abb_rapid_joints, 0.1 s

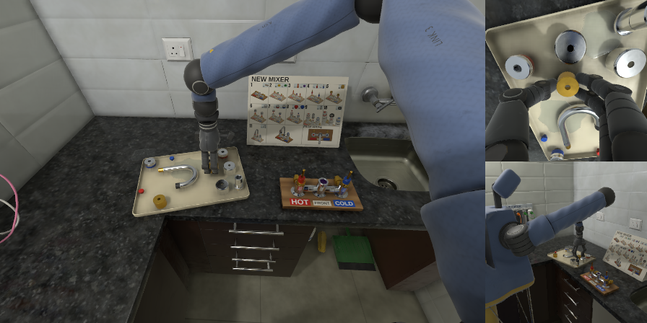R joints 112 12 -121 102 -60 15 7, 728 45 40, 0 1 -100, -99 15 0, 29, tips 0 -26 176, 15 26 178, -15 25 178. Torso joints 660. Base. Head -6 44. Camera 140 -12 619, 71 -7 -70, -10 -99 0
MoveAbsJ [111.7,12.1,-121.1,102.3,-59.7,14.9,7.3], vmax, fine, tool0;
g_MoveTo 28.8;
Set_thumb [0.0,-25.7,175.8];
Set_index [15.2,25.7,177.8];
Set_middle [-15.2,25.4,177.6];
Set_torso [659.7];
Set_base [0.0,0.0,0.0];
Set_head [-5.9,43.9];

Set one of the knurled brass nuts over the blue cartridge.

MoveAbsJ [113.7,12.6,-120.2,102.8,-60.7,16.8,7.3], vmax, fine, tool0;
g_MoveTo 14.3;
Set_thumb [0.0,-7.8,168.7];
Set_index [15.2,9.9,172.9];
Set_middle [-15.2,12.1,173.0];
Set_head [-5.7,43.9];
